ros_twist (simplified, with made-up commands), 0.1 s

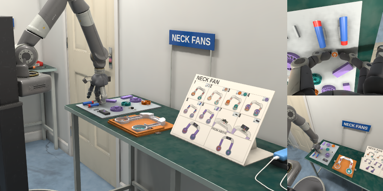R 456 -120 819, 0 0 -100, 41 91 0, 24, tips 0 -25 158, 30 124 157, 0 23 160, -30 124 157. Camera -985 -1645 1378, 75 62 -24, 64 -77 1

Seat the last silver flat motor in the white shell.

twist: {linear: {x: 0.000, y: 0.000, z: 0.000}, angular: {x: 0.00, y: 0.00, z: 0.00}}
gripper: {position: 0.018}
thumb: {thumb_x: 0.000, thumb_y: 0.054, thumb_z: 0.003}
index: {index_x: 0.000, index_y: 0.000, index_z: 0.000}
middle: {middle_x: 0.000, middle_y: -0.053, middle_z: -0.005}
ring: {ring_x: 0.000, ring_y: 0.000, ring_z: 0.000}
